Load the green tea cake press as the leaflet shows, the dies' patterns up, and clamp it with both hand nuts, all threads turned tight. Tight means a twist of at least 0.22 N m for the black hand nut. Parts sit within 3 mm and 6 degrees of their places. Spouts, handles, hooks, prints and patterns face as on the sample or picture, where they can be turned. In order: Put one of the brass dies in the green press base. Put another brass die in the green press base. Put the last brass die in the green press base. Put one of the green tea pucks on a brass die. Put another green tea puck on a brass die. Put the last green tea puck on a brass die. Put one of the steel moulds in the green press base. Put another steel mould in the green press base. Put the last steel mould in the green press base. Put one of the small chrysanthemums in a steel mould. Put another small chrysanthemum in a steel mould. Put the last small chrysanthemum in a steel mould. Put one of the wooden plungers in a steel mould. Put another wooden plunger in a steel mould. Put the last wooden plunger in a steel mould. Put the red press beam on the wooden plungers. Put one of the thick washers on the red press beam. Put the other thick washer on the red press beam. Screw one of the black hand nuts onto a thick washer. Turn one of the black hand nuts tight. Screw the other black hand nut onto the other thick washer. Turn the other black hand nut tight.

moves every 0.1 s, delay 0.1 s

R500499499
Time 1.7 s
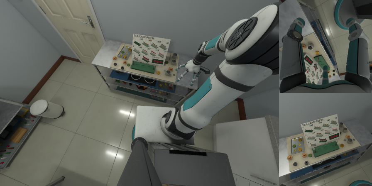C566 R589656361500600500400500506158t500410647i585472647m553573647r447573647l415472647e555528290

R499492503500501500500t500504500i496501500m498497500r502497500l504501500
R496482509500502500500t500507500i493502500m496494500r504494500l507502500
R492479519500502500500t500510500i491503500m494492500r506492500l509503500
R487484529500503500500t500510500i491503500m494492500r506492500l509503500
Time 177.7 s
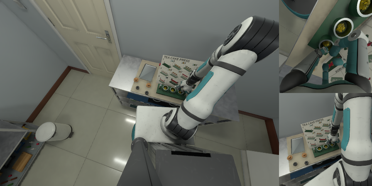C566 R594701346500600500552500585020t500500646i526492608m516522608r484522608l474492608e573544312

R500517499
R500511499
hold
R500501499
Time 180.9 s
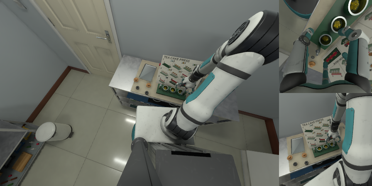C566 R595687347500600500552500585131t500426653i570478648m543559648r457560648l430477648e568537303

Rt500494497i505498499m503504499r497504499l495499499
Rt500498499
R502495499t500508500i497501500m498497500r502498500l503501500
R504488499t500512500i493502500m496494500r504494500l507502500
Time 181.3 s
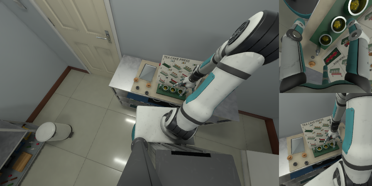C566 R595687347500600500552500585158t500410647i585472647m553573647r447572647l414472647e568537303

R508483499t500512500i490503500m494492500r506492500l510503500
R512484499t500508499i490503499m494492499r506492499l510503499
R515487499500499500500t500506500i490503500m494492500r506492500l510503500
R517490498t500504500i490503500m494492500r506492500l510503500
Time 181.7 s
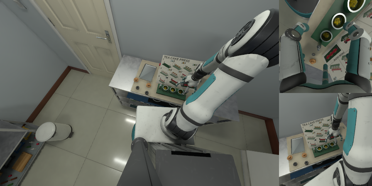C566 R598682347500600500552500585140t500424647i575476647m546564647r453564647l425476647e567534300

R518492499t500504500i490504500m494491500r507491500l510503500
R519494498t500505500i489504500m494491500r506491500l511504500
R519497498t500506500i489504500m494491500r506491500l511504500
R520499498t500507500i489503500m493491500r506491500l511504500
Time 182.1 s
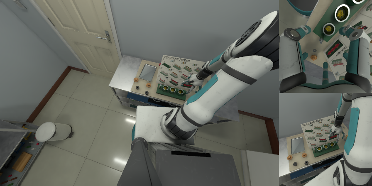C566 R605678346500600500551500586119t500430647i563480647m539554647r461554647l437479647e569534298

R520500498t500508500i489503500m493491500r507491500l511503500
R520501498500499500500t500508500i489503500m493491500r507491500l511503500
R519502497t500509500i489504500m493491500r507491500l511504500
R519503497t500509500i489504500m493490500r507490500l511504500
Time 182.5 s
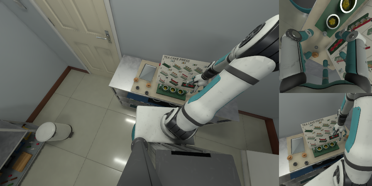C566 R614679346499600500551500586096t500439647i550484647m531543647r468543647l450484647e573536298

R519504498t500509500i488504500m493490500r507490500l512504500
R519505498t500510500i488504500m493490500r507490500l512504500
R518505497t500510500i488504500m493490500r507490500l512504500
R518505497t500511500i489504500m493490500r507490500l511504500
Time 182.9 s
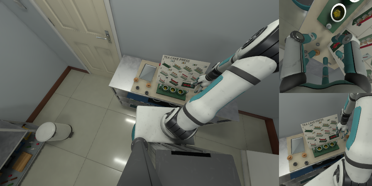C566 R622681346499600500550500586070t500450647i537488647m523532647r477532647l463488647e578539299

R518505498500499499500t500511500i494502500m496495500r504495500l506502500
R518505498t500511500i495502500m496495500r504495500l506502500
R518506499t500511500
R518506499t500503499i498501499m499498499r502498499l502500499
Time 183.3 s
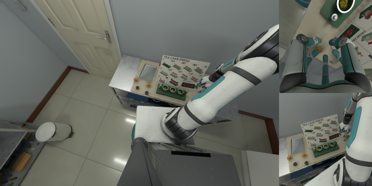C566 R631684345500600500550500587045t500465647i527492647m517523647r483523647l474492647e584543301

R518507498t500504498i493502497m495493497r505493497l507502497
R518507499t500502500i499500500m500499500r501499500l500500499
R517507499500499500500t500504500
R517507498t500503501r498502501l497499501
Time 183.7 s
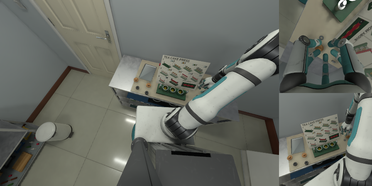C566 R638687345500600500550500587035t500470646i522493645m514519646r486519646l478493645e588546302

R517507499t500502500i497501499m498498499r501498499l503501500
R517508499t500506497i490503495m493492495r506492495l510503496
R517508499t500501500i501500500m500501500r499501500l499500501
R517509499r498503501
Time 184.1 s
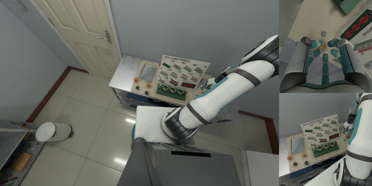C566 R646690345500600500549501587031t500474646i521493645m513518645r487518645l479493645e593551303

R516509499
R516509499i503499501
R515510499500499500500
R514511499
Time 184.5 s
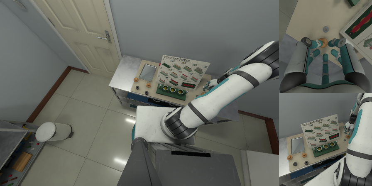C566 R654695345500600500549501587035t500474646i524492646m515521647r485520646l475492647e599558304

R513513499
R512514499
R509514499501499499500
R506514499
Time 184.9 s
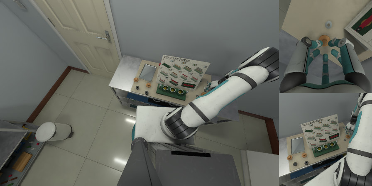C566 R659700345499600499548501588036t500474646i525492646m515521647r485521646l475492647e603563305

R502510499
R500505499
hold
hold
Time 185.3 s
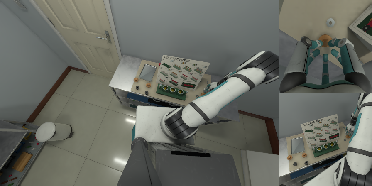C566 R661705345500600500547500588036t500474646i525492646m515521647r485521646l475492647e605567306

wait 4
R498498499
hold
hold
hold
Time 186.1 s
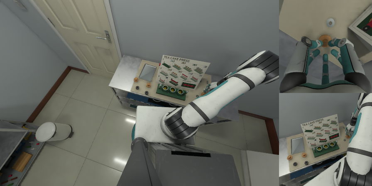C566 R661705345500600500547500588036t500474646i525492646m515521647r485521646l475492647e605567306

R500508499
R500517499
R500520499
R499519499t500502500i499500500m499499500r500499500l502500500
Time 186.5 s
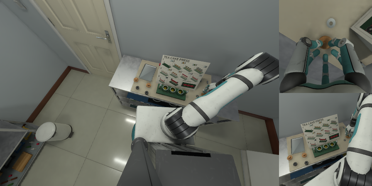C566 R662711345500600500547500588036t500474646i525492646m515521647r485521646l475492647e607571307

R499515499t500505500i495501500m497496500r502497500l505501500
R499510499
R499505499t500505500i495501500m497496500r503497500l506502499
R499501499500499500500t500505500i495502500m497496500r503497500l506502499
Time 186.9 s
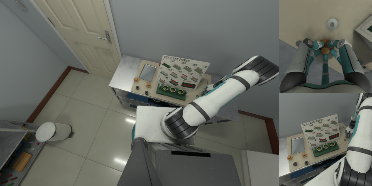C566 R661716345500600500547500588028t500478647i521493647m513518647r486518646l479493647e608574308

R499498499500500500500t500505500i495502500m497496500r503497500l505502500
Rt500505500i495502500m500499500r502496500l500501500
Rt500502499i496501498m498496498r501498499l504501498
R499499499500499500500t500507496i490503494m493490494r506492495l511503494
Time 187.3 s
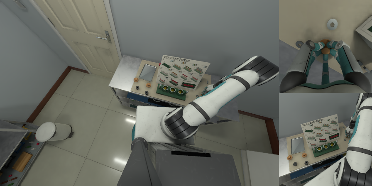C566 R662716345500600500547500588023t500482648i518494648m512517648r488517647l481494647e608575308

R499499499500500500500t500511493i484505490m489484490r510486491l518505490
Rt500513493i482506489m488483489r511485490l519506489
Rt500512493m489484489
Rr510486490
hold
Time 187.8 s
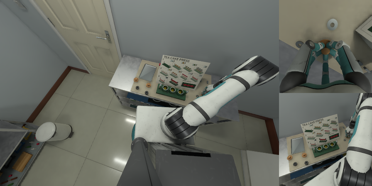C566 R661716345500600500547500588020t500483646i517494646m511515647r489515646l483494646e608575308

hold
R499485499
R497470500
R487460500
R474458501500501500500
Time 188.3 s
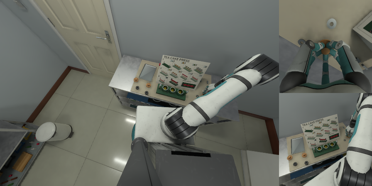C566 R661711345500600500547500588020t500483646i517494646m511515647r489515646l483494646e606570307

R464460502
R458464503
R455469503
R453472502
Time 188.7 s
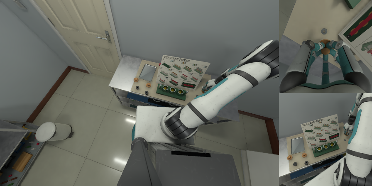C566 R648694346500600500548500588020t500483646i517494646m511515647r489515646l483494646e595554304

R451475502500501500500i483506490m488485489l518505489
R449478502
R448481501
R448485501
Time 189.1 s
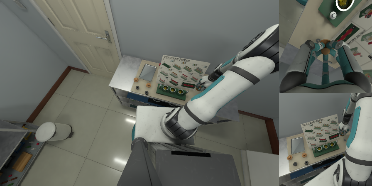C566 R624682347501600500549500587020t500483646i517494646m511515647r489515646l483494646e577539300

R448491500500501501500
R449499499
R456508498
R466515498
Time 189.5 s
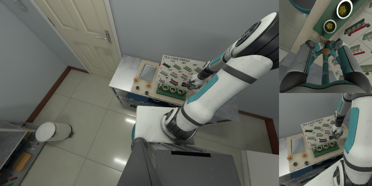C566 R602680347501600500550500587020t500483646i517494646m511515647r489515646l483494646e567534299

R479517498
R490515498
R497509499
hold
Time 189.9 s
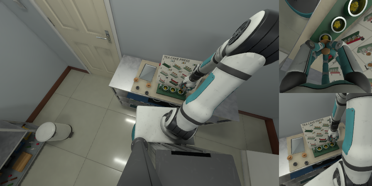C566 R594686347500600500550500587020t500483646i517494646m511515647r489515646l483494646e567536302

R500500499
hold
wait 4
R501500499r509485490
hold
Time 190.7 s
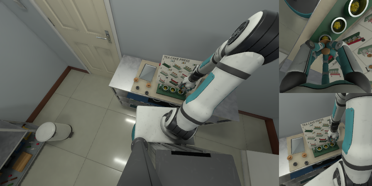C566 R594687347500600500550500587020t500483646i517494646m511515647r489515646l483494646e567537303

R501499499
hold
R500499499
R500501499
R501511499
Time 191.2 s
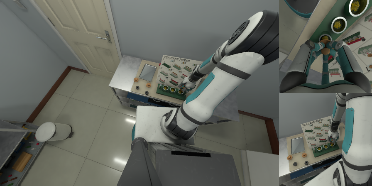C566 R595688347500600500550500587020t500483646i517494646m510515647r489515646l483494646e567537303

R502521500
R502525500
R501523499
R501517499
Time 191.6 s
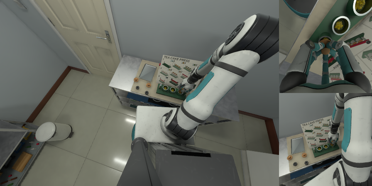C566 R595695347500600500550500587020t500482646i517494646m510515647r489515646l483494646e571541309

R500511499
R500505499
hold
hold
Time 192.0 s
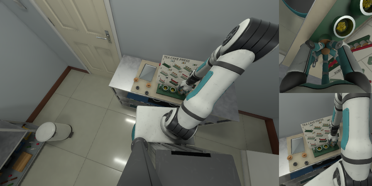C566 R595701347500600500550500587020t500482646i517494646m510515647r489515646l483494646e573545312

hold
Rt500506497i491503495m494493495r505493495l509503495
Rt500499500i499500500m500499500r500499500l501500500
Ri501500500m500501500r500501500l499500500
hold
Rt500500499i501500499m500501499r500500499l500500499
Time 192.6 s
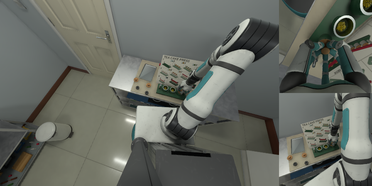C566 R595701347500600500550500587024t500480647i518494647m511516647r488516647l481493647e573545312

Rt500499499m501501499r499500499l499500499
Rt500495500i504499500m503503500r497503500l496499500
R500497499r497504500l496498500
R499485499t500497500r498503500l497499500
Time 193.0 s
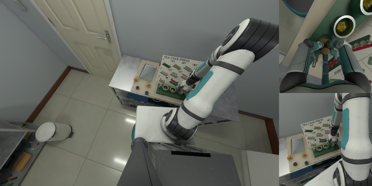C566 R595701347500600500550500587029t500478646i520493646m513518647r486518646l479493646e573545312

R497471499t500499500i502499500
R486463504t500498500i503499500m501502500l498500500
R472463509r500501501
R460471514
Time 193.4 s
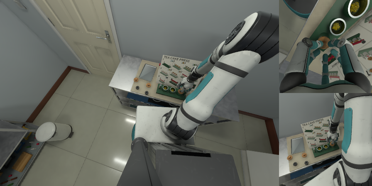C566 R591689348500600500550500587034t500475646i524492647m515520647r485520646l476492646e568538306

R454480517
R450489517
R449495517500499501500
R448500518
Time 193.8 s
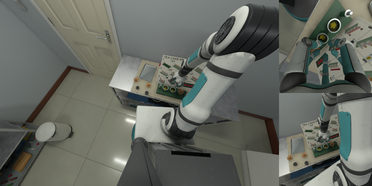C566 R568681356501600500549500587036t500474646i525492647m515521647r485521647l476492646e553533303

R449503519
R449506518
R449509517
R450513516
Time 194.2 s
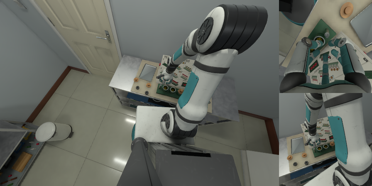C566 R549683364501600500549500587036t500474646i525492647m515521647r485521647l476492646e546535307

R451517515500499501500
R454523514
R458528512
R466530509
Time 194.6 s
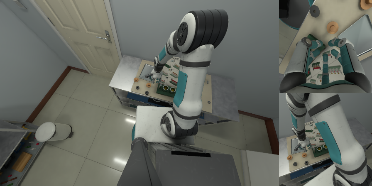C566 R526693371500600499548501588036t500474646i525492647m515521647r485521647l476492646e534543319

R476529506
R487524503
R495518501
R499510499
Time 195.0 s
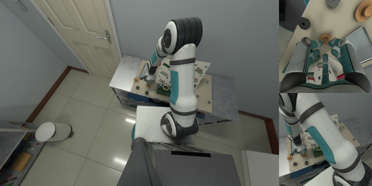C566 R519703372500600499548501588036t500474646i525492647m515521647r485521647l476492646e529550325

R501503499501499500500
hold
R501499499
hold
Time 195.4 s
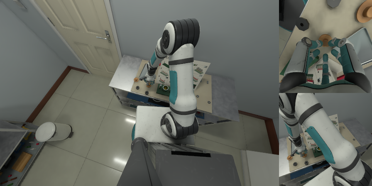C566 R519705373500600500547500588036t500474646i525492647m515521647r485521647l476492646e529552327

hold
R501508499
R501517499
R502521499
R501519499t500501500i498501500m499498500r501498500l501500500
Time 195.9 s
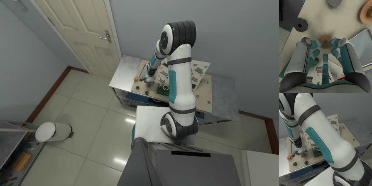C566 R519711373500600500547500588036t500474646i525492647m515521647r485521647l476492646e528556330

R501515498t500505500i495502500m497495500r503495500l504501500
R501511499
Rt500505500i495502500m496495500r504495500l504502500
R501501499t500505500i495502500m496495500r504495500l505502500
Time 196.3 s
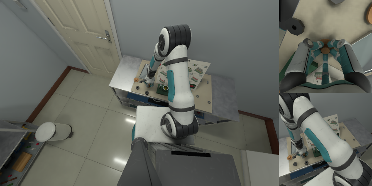C566 R519716372500600500547500588026t500479646i520494647m512517647r488516647l479493647e527560333

Rt500504500i495501499m496495499r504495499
Rt500499500i499500500m499499499r501499499l505501500
Rt500503498i495501497m496495496r504495496l504501497
Rt500509496i488504494m492489493r508489493l511503494
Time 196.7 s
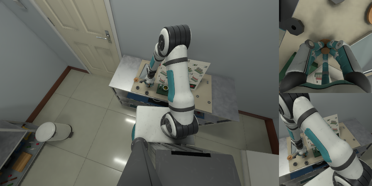C566 R519716373500600500547500588023t500479647i519494647m511515648r489515648l481494647e527560333

Rt500514493i482506489m488484489r512484489l516506490
Rt500514493i481506489m488484489r512484489l517506490
hold
Ri483506490m489485490
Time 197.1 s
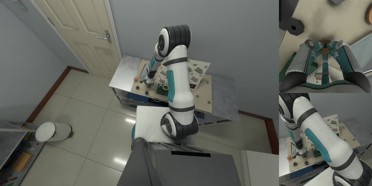C566 R519716372500600500547500588020t500481646i517495646m510514646r489514647l482494646e527560333

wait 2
R501485499
R502469499
R509458498500499500500
R518454496500497500500
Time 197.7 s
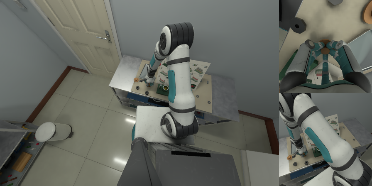C566 R519710372500600500547500588020t500481646i517495646m510514647r489514647l482494646e528555329

R527454495500496500500
R533457494500496500500
R538461492500496500500
R541466489499496500500
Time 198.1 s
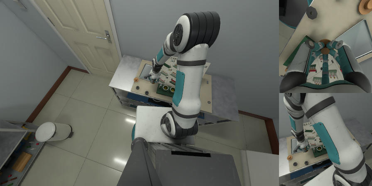C566 R529691371500600501543500590020t500481646i517495646m510514647r489514647l482494646e536542317

R545473486499496500500
R548479483500496500500
R550486480500496499500i483505490m490484490l517507490
R550492478500496499500
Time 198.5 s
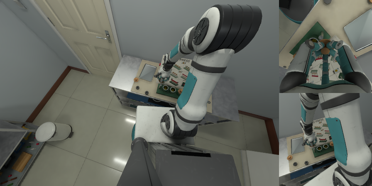C566 R548679366499600500537500593020t500481646i517495646m510514647r489514647l482494646e545534306

R549499478499496499500
R547506478499496500500
R539515481500497500500
R529521485500498499500
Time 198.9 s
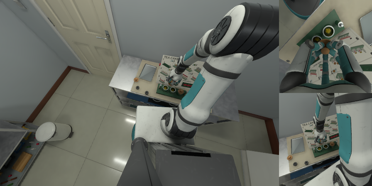C566 R571679356499600500531501595020t500481646i517494646m510514647r490514647l482494646e555533302

R517520490500498499500
R508516495500498499500
R503509498t500514492r510484490
R501503499
